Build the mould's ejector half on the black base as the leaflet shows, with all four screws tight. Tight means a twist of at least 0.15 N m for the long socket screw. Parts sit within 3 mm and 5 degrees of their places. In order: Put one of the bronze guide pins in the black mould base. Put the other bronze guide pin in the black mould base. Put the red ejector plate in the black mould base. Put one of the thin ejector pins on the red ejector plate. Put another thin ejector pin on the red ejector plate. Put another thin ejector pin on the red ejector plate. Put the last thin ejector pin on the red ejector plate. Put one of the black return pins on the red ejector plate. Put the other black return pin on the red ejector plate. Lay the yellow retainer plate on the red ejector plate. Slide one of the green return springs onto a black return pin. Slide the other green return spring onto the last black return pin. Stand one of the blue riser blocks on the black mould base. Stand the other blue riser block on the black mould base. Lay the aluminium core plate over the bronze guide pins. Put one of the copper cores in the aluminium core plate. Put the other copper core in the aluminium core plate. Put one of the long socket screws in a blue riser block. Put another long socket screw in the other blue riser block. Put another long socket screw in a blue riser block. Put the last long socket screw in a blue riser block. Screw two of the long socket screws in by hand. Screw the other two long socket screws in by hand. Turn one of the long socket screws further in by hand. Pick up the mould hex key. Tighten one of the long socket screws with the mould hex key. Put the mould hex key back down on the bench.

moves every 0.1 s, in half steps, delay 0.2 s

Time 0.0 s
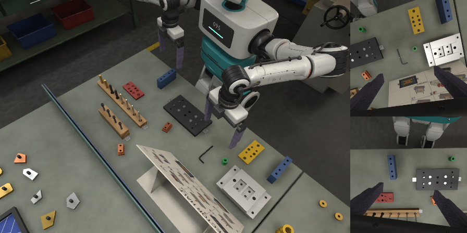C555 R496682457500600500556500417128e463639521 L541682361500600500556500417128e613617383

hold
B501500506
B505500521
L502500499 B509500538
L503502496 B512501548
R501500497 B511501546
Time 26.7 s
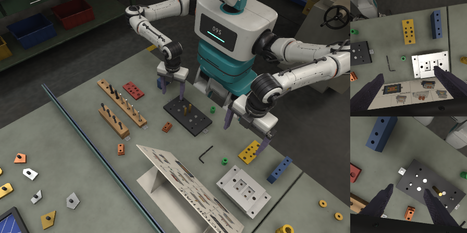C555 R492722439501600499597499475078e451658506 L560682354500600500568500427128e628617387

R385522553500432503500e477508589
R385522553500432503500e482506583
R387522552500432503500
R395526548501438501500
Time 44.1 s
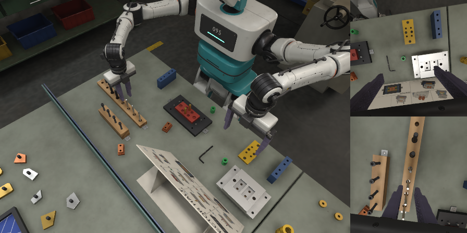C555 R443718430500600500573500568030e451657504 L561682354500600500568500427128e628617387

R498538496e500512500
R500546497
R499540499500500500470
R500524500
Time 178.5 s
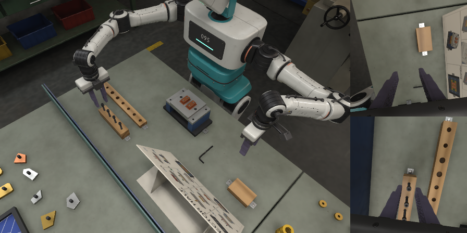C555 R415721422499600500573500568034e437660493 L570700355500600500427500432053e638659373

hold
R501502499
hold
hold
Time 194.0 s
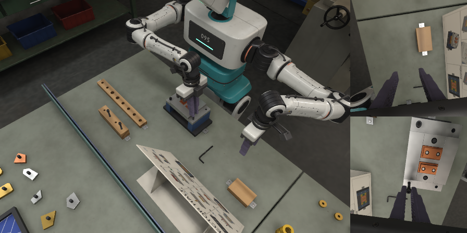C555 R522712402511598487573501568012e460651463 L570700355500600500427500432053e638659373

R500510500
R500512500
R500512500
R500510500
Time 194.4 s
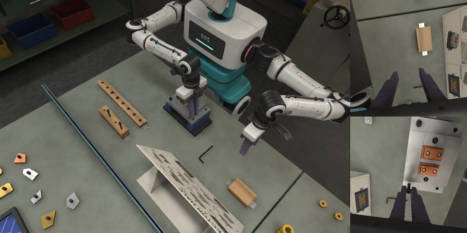C555 R522714402511598487573501568012e460653463 L570700355500600500427500432053e638659373

R500510500
R500512500
R500512500
R500510500
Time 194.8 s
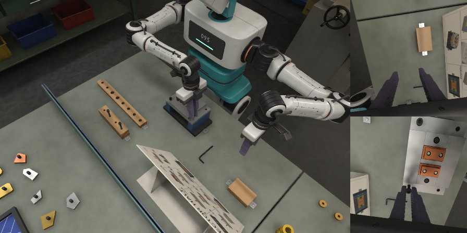C555 R522717402511598487573501568012e460654463 L570700355500600500427500432053e638659373

R500510500
R500510500
hold
hold
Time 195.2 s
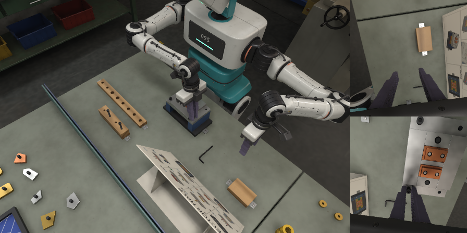C555 R522719402511598487573501568012e460655463 L570700355500600500427500432053e638659373

hold
R500500500501500499512
hold
R500500500500500500500
hold
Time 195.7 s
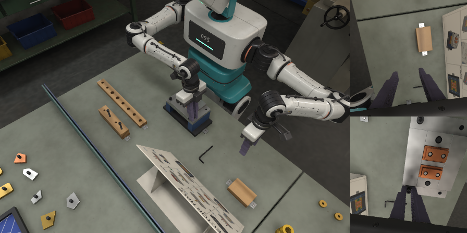C555 R522720402512598487573500568013e460656463 L570700355500600500427500432053e638659373

R499486501
R497458500e499472504
R476446503501500501510
R438454506503500503500
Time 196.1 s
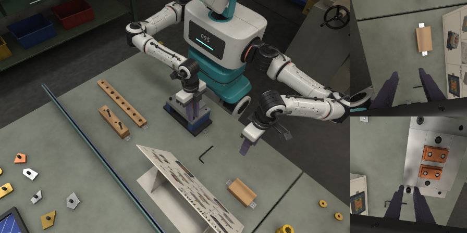C555 R522718402512598487573500568024e460653463 L570700355500600500427500432053e638659373

R401474509503500503500
R377494511504500504500
R369508515506500505500
R368510513506500505500e458506551
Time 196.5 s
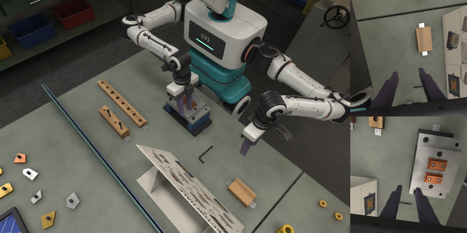C555 R506709404510599488573501568034e452651472 L570700355500600500427500432053e639659373

R366510512506500505500e465498549
R366508512506500505500
R366508512505500507500
R368510513505500507500
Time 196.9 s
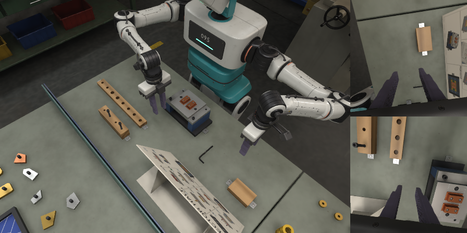C555 R477711407507599493573500568034e444652482 L570700355500600500427500432053e639659373

R368510513505500507500
R366508512505500507500
R372508512505500507500
R385508512503500505500e500496497
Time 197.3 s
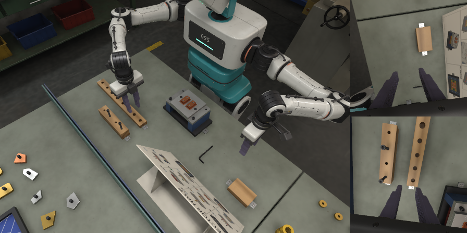C555 R448713410504600497573500568034e440654487 L570700355500600500427500432053e638659373

R410512508503500505500
R446520503
R476522500
hold
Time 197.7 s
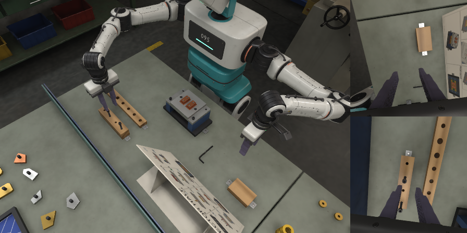C555 R426716413501600500573499568034e441654486 L570700355500600500427500432053e639659373

hold
hold
hold
R499512499
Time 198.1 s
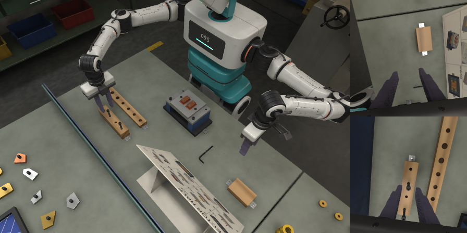C555 R424718413500600500573500568034e441655486 L570700355500600500427500432053e639659373

R499524499
R500528500
R500524500501500501466
R500514500
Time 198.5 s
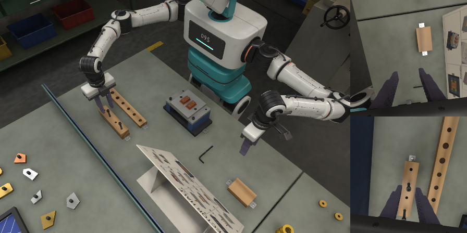C555 R424721413500600500573500568034e441657486 L570700355500600500427500432053e639659373

R501504499500500500500
hold
hold
hold
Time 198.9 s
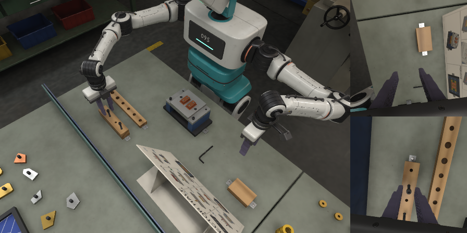C555 R424723413500600500573500568013e441658486 L570700355500600500427500432053e639659373

R500496500
R500480500
R500460500
R500448500
R501444501
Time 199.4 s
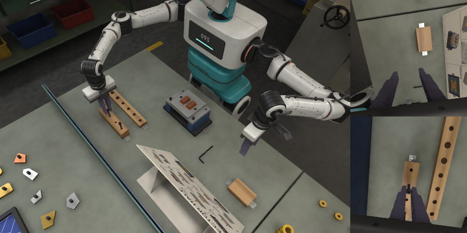C555 R424721413500600500573500568012e441656486 L570700355500600500427500432053e639659373

R500444500
R500444500e508466494
R500444500
R501444501
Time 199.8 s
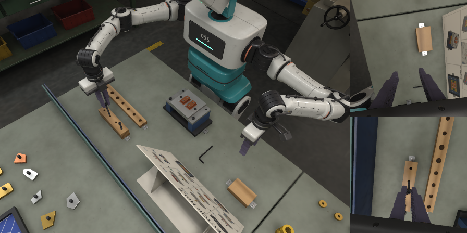C555 R424709413500600500573500568012e442650485 L570700355500600500427500432053e639659373

R507446504
R520450507
R552466520
R583482531e481488542
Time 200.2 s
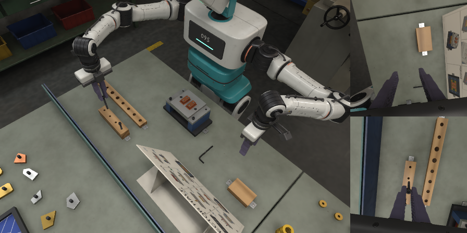C555 R425696414500600500573500568012e443644485 L570700355500600500427500432053e638659373

R601494539e480494544
R614498543e485496535
R620500545e489496528
R620500545e495492517
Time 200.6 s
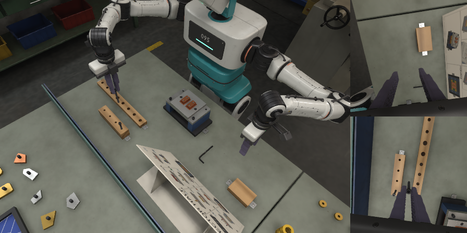C555 R443693420498600499573502568012e439642494 L570700355500600500427500432053e638659373

R620502545
R620502545
R622500544
R623500545e514482478
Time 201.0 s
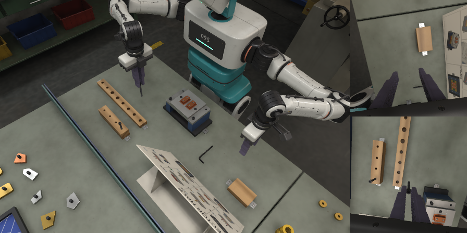C555 R469693430498600500573501568012e439640496 L570700355500600500427500432053e638659373

R620500545e520476472
R619504544e525478463
R606512538e527482460
R585520530e525490463
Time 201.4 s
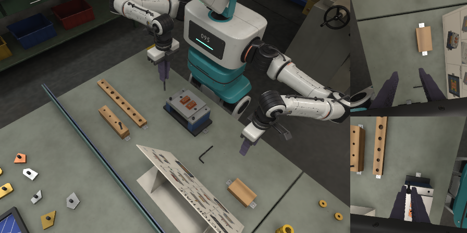C555 R495693439498600499573502568012e443636490 L570700355500600500427500432053e638659373

R552528520e514502475
R525532509e501512487
R509522502e497512495
R503508500e499504499
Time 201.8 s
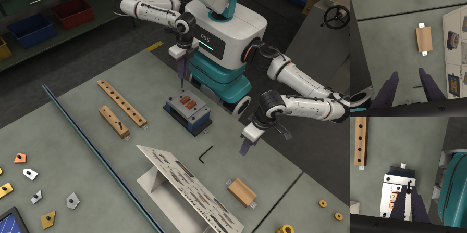C555 R510698445499600500573501568012e447635484 L570700355500600500427500432053e638659373

hold
hold
hold
R500504500
R500508500
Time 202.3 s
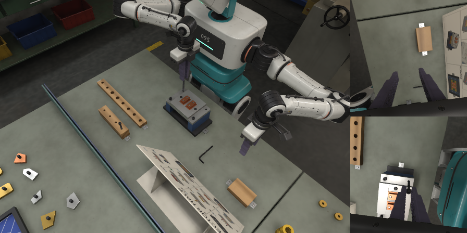C555 R511700445500600500573500568012e447636484 L570700355500600500427500432053e638659373

R501512501
R501512501
R500510500
R500510500
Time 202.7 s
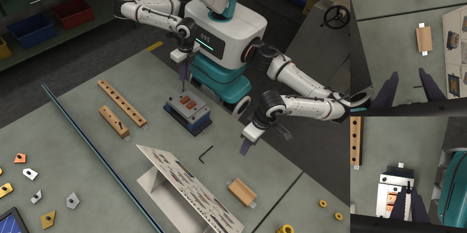C555 R511702445499600500573500568012e447637483 L570700355500600500427500432053e638659373

R500512500
R500512500
R500510500
R500510500
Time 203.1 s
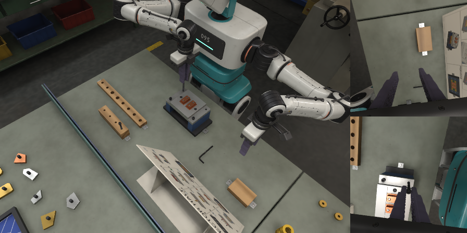C555 R511704445499600500573500568012e446638483 L570700355500600500427500432053e638659373

R500512500
R500512500
R500510500
R500510500
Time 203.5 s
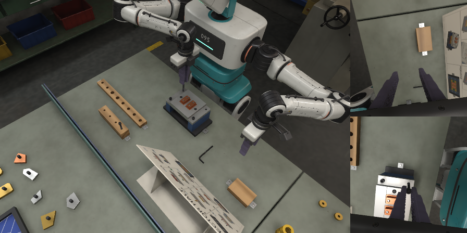C555 R511707445499600500573500568012e446639483 L570700355500600500427500432053e638659373

R500510500
R500510500
R500512500
R500512500
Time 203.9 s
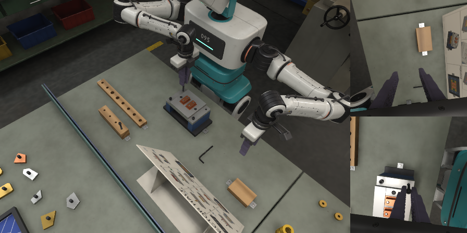C555 R511709445499600500573501568012e446640482 L570700355500600500427500432053e638659373

R500510500
R500510500
R500512500
R500512500
